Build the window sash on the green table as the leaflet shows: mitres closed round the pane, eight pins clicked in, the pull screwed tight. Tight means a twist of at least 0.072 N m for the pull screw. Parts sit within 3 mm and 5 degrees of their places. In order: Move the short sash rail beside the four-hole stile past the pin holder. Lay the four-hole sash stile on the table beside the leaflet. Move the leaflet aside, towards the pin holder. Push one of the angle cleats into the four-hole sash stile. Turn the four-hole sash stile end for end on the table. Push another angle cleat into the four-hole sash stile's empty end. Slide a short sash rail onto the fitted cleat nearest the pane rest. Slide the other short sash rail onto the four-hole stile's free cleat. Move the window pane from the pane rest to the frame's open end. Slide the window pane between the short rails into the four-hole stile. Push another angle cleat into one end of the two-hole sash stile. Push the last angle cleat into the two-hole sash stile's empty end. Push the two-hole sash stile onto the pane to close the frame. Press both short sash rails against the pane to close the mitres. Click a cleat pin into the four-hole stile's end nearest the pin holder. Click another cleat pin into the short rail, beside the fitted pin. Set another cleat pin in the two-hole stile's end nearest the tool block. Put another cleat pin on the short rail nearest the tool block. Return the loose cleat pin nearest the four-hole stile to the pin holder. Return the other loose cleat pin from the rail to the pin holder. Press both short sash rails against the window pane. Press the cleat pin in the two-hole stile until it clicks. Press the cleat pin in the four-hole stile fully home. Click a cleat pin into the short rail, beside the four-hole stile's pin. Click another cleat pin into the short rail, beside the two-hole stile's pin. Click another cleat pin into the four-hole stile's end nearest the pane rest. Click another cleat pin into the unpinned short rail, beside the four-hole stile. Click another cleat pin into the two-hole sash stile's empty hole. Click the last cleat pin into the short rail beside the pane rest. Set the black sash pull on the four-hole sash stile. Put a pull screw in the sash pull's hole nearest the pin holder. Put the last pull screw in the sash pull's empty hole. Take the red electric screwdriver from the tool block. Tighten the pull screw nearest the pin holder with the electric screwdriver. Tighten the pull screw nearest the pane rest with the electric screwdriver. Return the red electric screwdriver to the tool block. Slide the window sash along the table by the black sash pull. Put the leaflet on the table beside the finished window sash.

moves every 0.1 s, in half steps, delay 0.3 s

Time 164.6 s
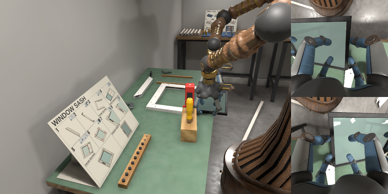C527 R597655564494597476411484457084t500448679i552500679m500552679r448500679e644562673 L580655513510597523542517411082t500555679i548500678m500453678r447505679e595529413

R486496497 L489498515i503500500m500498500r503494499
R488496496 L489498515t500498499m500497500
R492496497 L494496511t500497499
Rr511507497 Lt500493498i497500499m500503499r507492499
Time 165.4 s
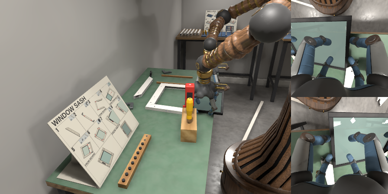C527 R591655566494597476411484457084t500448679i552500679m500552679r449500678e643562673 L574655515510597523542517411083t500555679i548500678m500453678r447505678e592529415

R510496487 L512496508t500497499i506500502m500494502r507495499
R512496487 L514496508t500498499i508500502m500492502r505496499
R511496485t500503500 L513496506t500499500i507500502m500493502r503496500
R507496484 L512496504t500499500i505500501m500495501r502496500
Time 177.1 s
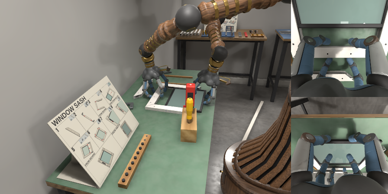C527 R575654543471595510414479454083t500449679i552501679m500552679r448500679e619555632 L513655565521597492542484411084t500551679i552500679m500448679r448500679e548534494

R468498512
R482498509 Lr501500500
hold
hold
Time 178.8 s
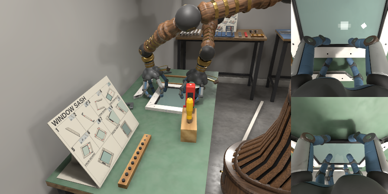C527 R560654548471595510414478454084t500448679i552500679m500552679r448500679e618553633 L513655565521597492542484411084t500551679i552500679m500448679r448500679e548534494

R499498503
Ri499502500 Lm501502499r501501500
Rt500502500
hold
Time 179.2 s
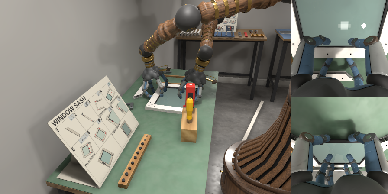C527 R559654549471595510414478455085t500447679i552499679m500552679r448500679e618553633 L513655565521597492542484411084t500551679i552500679m500448679r448499679e548534494

Rt500503500i499502500
R497498503i499503500 Lr502501500
R495498504t500503499 Lm502502500
hold
Lr502502500
hold
Ri498503500 Lr503502500
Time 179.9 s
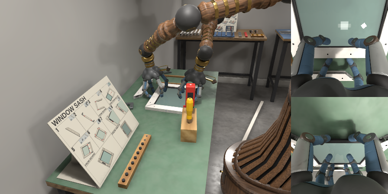C527 R558654549471595510414478455085t500448679i552499679m500552679r448500679e618553633 L513655565521597492542484411084t500551679i552500679m499448678r447499679e548534494

L504498500m503503500
R508498499t500504500 L499490503
R517496495t500504499i498503499 L495478504
R521488494 L497456503m502503500r502502499e495476504
R519476495t500499500i500499500e496488501 L501440502m500501500r500500499e495464498
R512458497t500497501e491476506 L500444500m498499500r499499500e499470496
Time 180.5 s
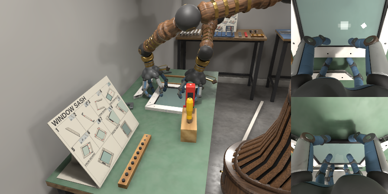C527 R559654549471595510414478455082t500450679i551501679m500552679r448500679e618553633 L512654566521597492542484411083t500551679i552500679m501449679r449500679e547533495

R508444499i501498501e491472510 L503458501m498498500
R504448500i501499500e493476509 L503476501
R503460501e495482504
R504478499e497490499 L503498501r499500500
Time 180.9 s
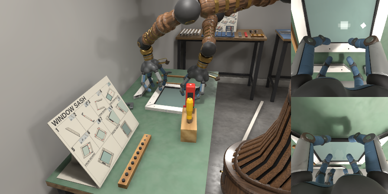C527 R562648548470595510414478454083t500449679i551501679m500552679r448500679e618550634 L511643566521598493542484411082t500551679i552500679m501450679r449501679e546526493

hold
hold
hold
Rt500499500i501500500r499500500
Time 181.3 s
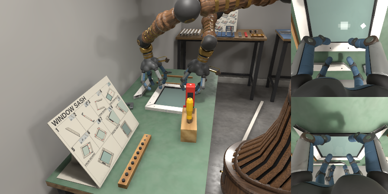C527 R562641548470595510414478454083t500449679i552500679m500552679r448500679e616546636 L511641566521597492542484411083t500551679i552500679m500449679r449500679e546524492

Rt500491502i513500503m500508502r487500503
Rt500475504i540500504m500526504r460500504
Rt500459503i575500490m500543502r426500490
R503498501t500454498i571500482m500543498r430500482
Rt500470496i546500481m500531496r454500481
Rt500485496m500519496r479500487
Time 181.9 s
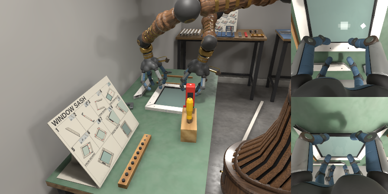C527 R562641548470595510414478454103t500438682i567500683m500561682r433500683e616546636 L511641566521597492542484411083t500551679i552500679m500449679r448500679e546524492

Rt500494498i513500489r488500491
Rt500496499r491500493
Rr493500495
R504498505t500507500m500497500 L502498499501502502500t500496500i498500500m500503500r503500500
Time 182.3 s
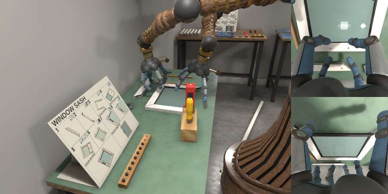C527 R562641548470595510414478454192t500394680i636500665m500606680r364500665e616546636 L511641566521597492542484411083t500551679i552500679m500449679r448500679e546524492

R511498522499496498500t500514500m500491500 L490498491503512503500t500491500i492500500m500509500r508500500
R521498543501492497500m500488500 L476496482507526502500t500487500i488500500m500512500r512500500
R530498572502490495500t500509500m500488500e520492567 L460494470510540503500t500487500i488500500m500512500r512500500
R538496592502486493500t500505500m500489500e527482586 L446494461513554506500t500494500i488500500m500507500r511500500
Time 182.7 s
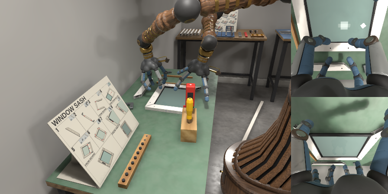C527 R562641548470595510414478454195t500392679i645500657m500609679r354500657e617546636 L511641566521598493542484410082t500550679i552500679m500449679r449500679e546524492

R544496605503484490500t500504500m500488500e536478598 L434494453514566509500t500496500i495500500m500506500r505500500
R546496611503482490500t500505500m500488500e543476599 L428494447513572512500i495500500m500505500r504500500
R546498611503482490500t500507500m500488500e549476597 L427494445513572510500t500494498i496500498m500506498r505500498
R545498609502482488500t500508500m500488500e552474589 L428494447511572511500t500499500i498500500m500502500r502500500
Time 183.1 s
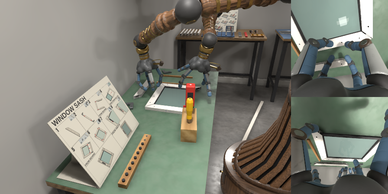C527 R568640563473596509417481447168t500406679i646500657m500594679r354500657e621544651 L502641560517598494513492401055t500536679i538500679m500462679r462500679e547525488

R545498609502482488500t500508500m500488500e555468586 L436494452509566512500
R546498611503482490500t500508500m500488500e561466584 L443494460506558510500
R548498612503482490500t500508500m500488500e566466581 L457496467504544509500t500501500
R546496613501484491500t500508500m500488500e568462574 L472494479501530508500
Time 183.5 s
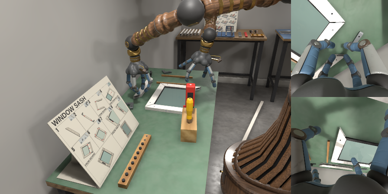C527 R578640587478597507425488435145t500414679i646500657m500579679r354500657e632538673 L485640548507600498459501409045t500532678i533500678m500467678r467500678e548526482

R546498613500482489500t500508500m500488500e570460569 L487496490500516506500
R546496613500482489500t500508500m500488500e572458564
R546496613501482491500t500511500m500488500e571458556
R546498611501482491500t500512500m500488500e571458549
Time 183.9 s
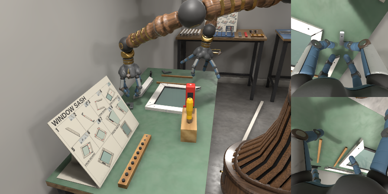C527 R588640612484599505434493425121t500424679i646500657m500565679r354500657e647530692 L474640541501600500430501429048t500534679i534500679m500466679r466500679e549527480

R546498611499482492500t500512500m500488500e571458543
R546498613499482492500t500512500m500488500
R546496613499482492500t500512500m500487500
R546496611499482492500t500512500m500487500e564468526
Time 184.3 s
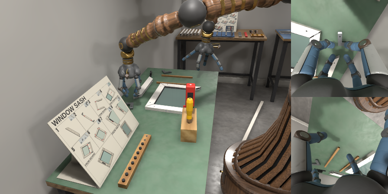C527 R598639636490599503446497416093t500437679i646500657m500550679r354500657e664520705 L473639540500600500428500430048t500534679i534500679m500466679r466500679e549527479

R543498605499482492500t500512500m500488500e555470519
R540498596500484494500t500512500m500494500e549474515
R531498574500488494500t500512500m500496500
R522496551500492496500t500512500
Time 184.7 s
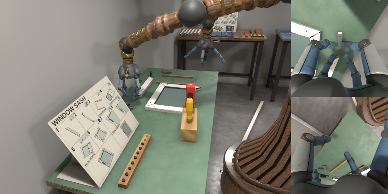C527 R608639661495600501458499409063t500452679i646500657m500535679r354500657e681512713 L473639540500600500428500430048t500534679i534500679m500466679r466500679e549527479

R512498525t500503498i500500501m500493497r501500501
R506500509t500502500m500499500r501500500
Rt500503500i500500501m500501500r500500499
Rr499500499
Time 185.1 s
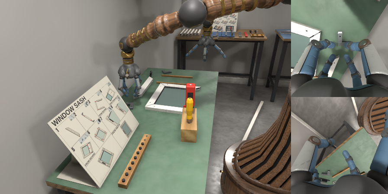C527 R615639678500600500468500405041t500468679i646500657m500528679r354500657e691507716 L473639540499600500428499430048t500534679i534500679m500466679r466500679e549528479

hold
hold
Ri502500498
hold
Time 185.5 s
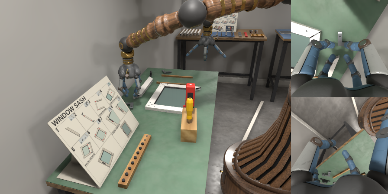C527 R615639679500600500468500405036t500472679i645500658m500527679r354500657e692507716 L473639540500600500428499430048t500534679i534500679m500466679r466500679e549528479

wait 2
L501522504
L498548507500498500500
R502500499 L499566509
L500568506e502552544
L503556503500500500500e503540540
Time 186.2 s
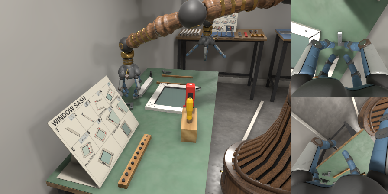C527 R615639679500600500468500405036t500473679i644500659m500528679r354500657e692507716 L473641541499600500428499430048t500534679i534500679m500466679r466500679e549529480

L504536499
L504516499
hold
L504502499
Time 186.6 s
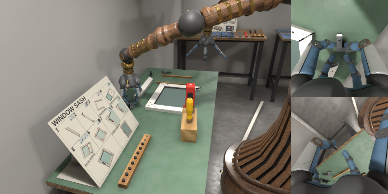C527 R615639679500600500468500405036t500473679i644500659m500528679r354500657e692507716 L473656542501600500429500430048t500534679i534500679m500466679r466500679e550539487

Lr500499500
Lt500497500i497500500m500503500r503499500
Lt500495500i495500500m500505500r505500500
Li495500500
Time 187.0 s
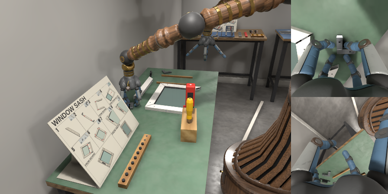C527 R615639679500600500468500405036t500473679i644500659m500528679r354500657e692507716 L473658542500600500429500430047t500534679i534500679m500467679r466500679e550541488

Lt500495500i495500500m500505500r505500500
Lt500495500i495500500m500505500r505500500
Lt500495500i495500500m500505500r505500500
Lt500495500i495500500m500505500r505500500
Lt500501500i499500500m500505500r501500500
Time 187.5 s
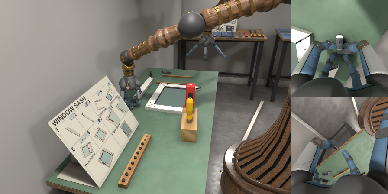C527 R615639679500600500468500405036t500473679i644500659m500528679r354500657e692507716 L473658542500600500429500430038t500528679i529500679m500471679r471500679e550541488

Lt500501500m500505500
Lm500506499r500500499
Lt500497499i497500499m500502499r503500499
Lt500493497i492500497m500505497r508500497
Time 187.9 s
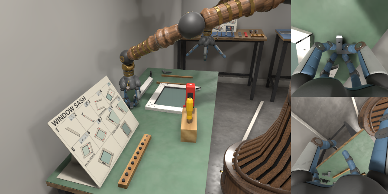C527 R615639679500600500468500405036t500473679i644500659m500528679r354500657e692507716 L473658542500600500429500430028t500525679i526499680m500477679r474500679e550540488

Lt500490496i488500495m500509495r512500495
Lt500490496i489501495m500511494r511501495
L504498500t500491496
L504482500i492503496r507503496
L508462503502498499500
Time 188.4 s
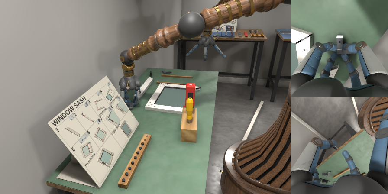C527 R615639679500600500468500405036t500473679i644500659m500528679r354500657e692507716 L472658542500600500429500430026t500525679i522499678m500480678r478499678e550541488

L524446512502494499500
L546444525500488500500e496458478
L573466544500480500500i493504496m500508496r506504497e494464490
L594488560499472498500e499478496
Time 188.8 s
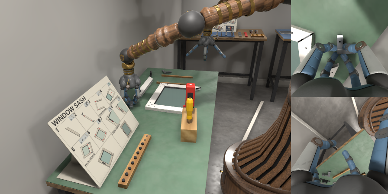C527 R615639679500600500468500405036t500473679i644500659m500528679r354500657e692507716 L473654542500600500429500429025t500525679i521498678m500481678r479498677e550538485

L603498565499470498500e499488503
L603498565500470500500e494492513
L603498565502470499500e495492515
L604498562501470497500e495496521
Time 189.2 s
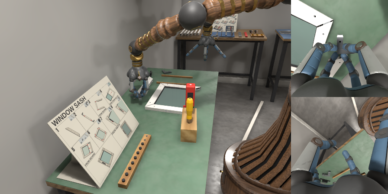C527 R615639679500600500468500405036t500473679i644500659m500528679r354500657e692507716 L488647551500600500441500420025t500525679i521499677m500481677r479499677e549529480

L604498562501470497500e495504530
L605500564499470498500t500489495i494504497m500506497r506505498e494508539
L605500564499470498500e495512541
L602498563501470497500e495516543
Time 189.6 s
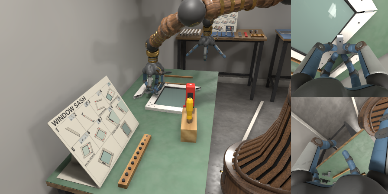C527 R615639679500600500468500405036t500473679i644500659m500528679r354500657e692507716 L510647566499600500461500408025t500526679i521499677m500481677r479499677e548526481

L602498563502470499500e496518549
L602500563500470500500e497522557
L604498562499470498500e498522561
L603498560501470497500e501526562
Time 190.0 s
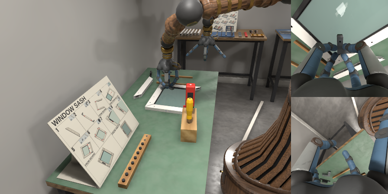C527 R615639679500600500468500405036t500473679i644500659m500528679r354500657e692507716 L533647580500600500484500401025t500526680i521499677m500481677r479499678e547527488

L602500563502470499500t500488494i494505497m500505498r506505496e503530563
L601500561500470500500e506532571
L601498561500470500500e510534574
L601500561500470500500e514534578
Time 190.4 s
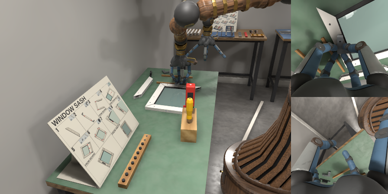C527 R615639679500600500468500405036t500473679i644500659m500528679r354500657e692507716 L556647594500600500507500400025t500526680i521499677m500481677r479499678e547531500

R501498497 L601500561502472499500e518536579
L593504556502474499500e522540573
L563524535502482499500e520538552
L532544515502490499500
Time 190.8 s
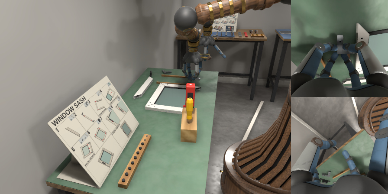C527 R615639679500600500468500405036t500473679i644500659m500528679r354500657e692507716 L578648608500600500530500405025t500526680i521499677m500481678r479499677e548538516

L512544502
L502530499m501504498r506505497
L501514497
L501502497500500500500
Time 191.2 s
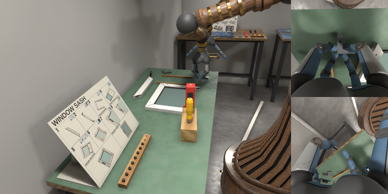C527 R616639680500600500468500405036t500473679i644500659m500528679r354500657e692507716 L593653618500600500544500410025t500526680i521499677m500481678r479499677e553546528

hold
hold
hold
hold
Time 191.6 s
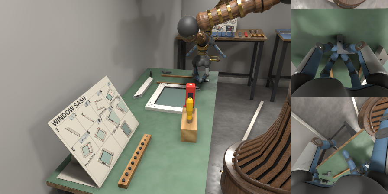C527 R615639679500600500468500405036t500473679i644500659m500528679r354500657e692507716 L593657618500600500544500410025t500525679i521499677m500481678r479499677e554549528

L498498494
L497500493
hold
hold
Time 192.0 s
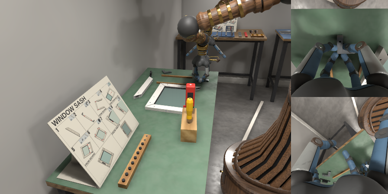C527 R615639679500600500468500405036t500473679i644500659m500528679r354500657e692507716 L593657618500600500544500410025t500525679i521499677m500481678r479499677e554549528

Lt500490495i495504498r505504498
Lt500495498i498502499m500502499r502502499
Lt500501500i501500500m500499500r499500500
Lm500499500
Lt500502500i502500500m500498500r498501500
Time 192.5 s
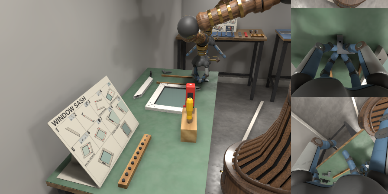C527 R615639679500600500468500405036t500473679i644500659m500528679r354500657e692507716 L593657617500600500544500410025t500525679i521499678m500481678r479499677e554549528

Lt500502500i502501500m500498500r498501500
Lt500504500i504501500m500496500r496501500
Lt500510499i510501500m500488500r489501500
Lt500514499i516501501m500482501r484501501
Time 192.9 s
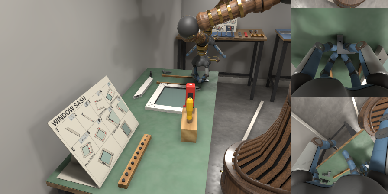C527 R615639679500600500468500405036t500473679i644500659m500528679r354500657e692507716 L593657617500600500544500410029t500527680i523499678m500479678r477499677e554549528

Lt500516499i519500501m500479501r480500501
Lt500515500i520500501m500479501r480500501
hold
hold
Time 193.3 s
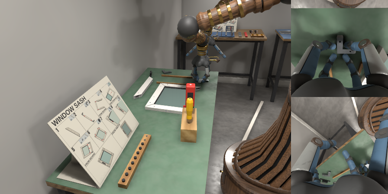C527 R615639679500600500468500405036t500473679i644500659m500528679r354500657e692507716 L593657617500600500544500410049t500537679i532500678m500469678r468500678e554549528

Lt500501500
hold
L501482497
L499460498
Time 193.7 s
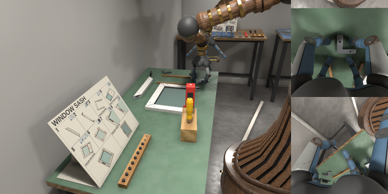C527 R615639679500600500468500405036t500473679i644500659m500528679r354500657e692507716 L593657617500600500544500410083t500552679i551500679m500449679r449500679e554549528

L483440494e486462491
L461432487e481452479
L426448482500498500500e482458466
R500498496 L395476474500494500500e486474454
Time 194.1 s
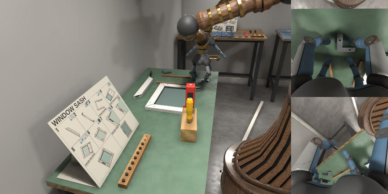C527 R615639680500600500468500405036t500473679i644500659m500528679r354500657e692507716 L592653617500600500544500410084t500552679i552500679m500448679r448500679e553547527

R496500478 L379490472499484498500e490488448
R489500455 L377494471499474498500e493492455
R482502426 L377494471500462500500
R477504397e434524481 L379492472501450502500
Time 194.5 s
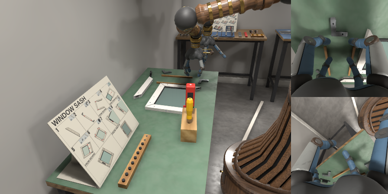C527 R616639679500600500468500405036t500473679i644500659m500528679r354500657e692507716 L577643614500600500546500411084t500552679i552500679m500448679r448500679e549538519

R470504381e416526471 L381492471501438502500
R469504377e410532462 L379492470501428502500
R470506374e410534458 L379494470499424503500
R470502374e410532451 L378492473499424503500
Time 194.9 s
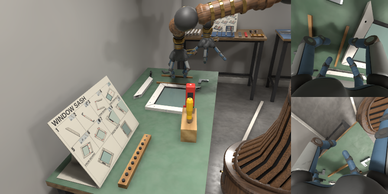C527 R612640664500600500468500405036t500473679i644500659m500528679r354500657e682510714 L549642608501600500569499428084t500552679i552500679m500448679r448500679e548537509

R471504378e415538447 L382492473501424502500
R473504386e420536443 L383492475501424502500
R479504407e435528450 L394494475499430503500
R487502434498498501500e455520462 L410494479499440503500
